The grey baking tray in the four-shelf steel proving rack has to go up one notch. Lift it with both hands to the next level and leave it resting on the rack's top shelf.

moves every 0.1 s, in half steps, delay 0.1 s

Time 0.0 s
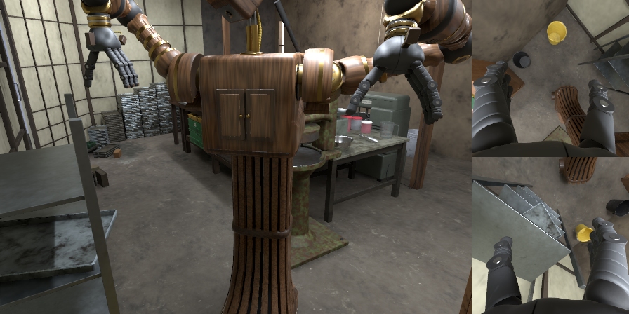C520 R408517476500600500596500472126t500425645i523574647m500574647r477574647e402462561 L578529398481590461405494531126t500576645i523426647m500426647r477426647e654499472

hold
R500496500 L500494500e500496500
R500484500e500484500 L500484500e500484500
R501470502e500470500 L500470500e500470500
R501456502e503460501 L501458502e498450505
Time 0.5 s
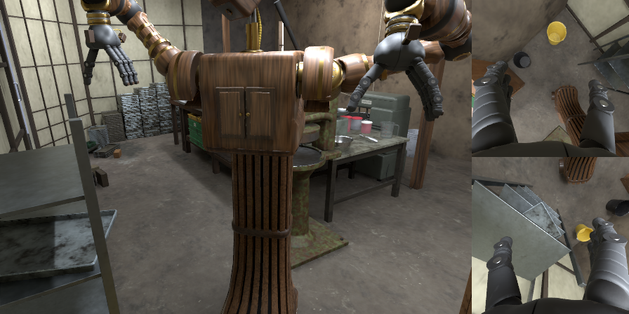C520 R408515475500600500596500472126t500425645i523574647m500574647r477574647e402460561 L578527398482590461405494531126t500576645i523426647m500426647r477426647e654498472

R501448502e509450501 L501446502e493422520
R500450500e508452499 L498448501e493428515
R498454501e504456499 L498454501e498448505
R500458500e500460500 L500460500e502462499
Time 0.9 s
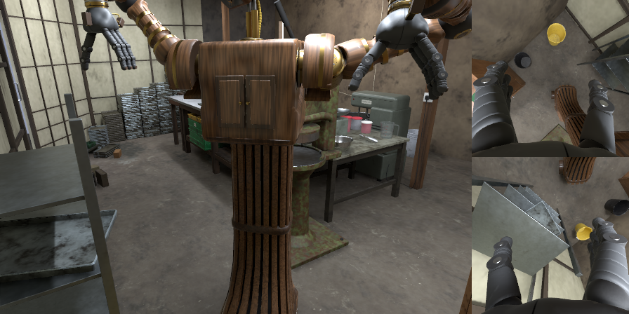C520 R408504476500600500596500472126t500425645i523574647m500574647r477574647e404450561 L578516399482590461405494531126t500576645i523426647m500426647r477426647e653483475

R502462499e498462501 L501462497e503468497
R502462499e497462499 L500462500e502468495
R500458500e500460500 L501458502e500458500
R499460503e500460500 L501458502e500458500
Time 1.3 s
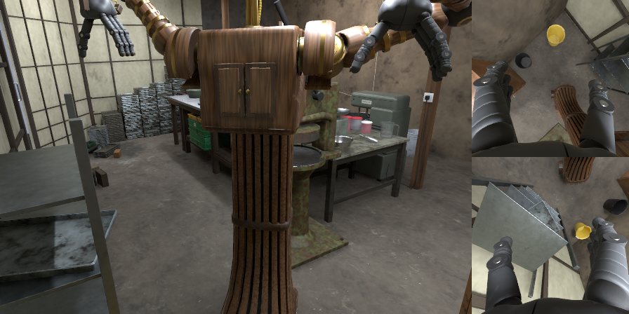C520 R408495475500600500596500472126t500425645i523574647m500574647r477574647e404441561 L578507398481590461405494532126t500576645i523426647m500426647r477426647e653475475

R499466503e494466500 L498466501e503476490
R500478500e487476499 L498478501e509506477
hold
hold
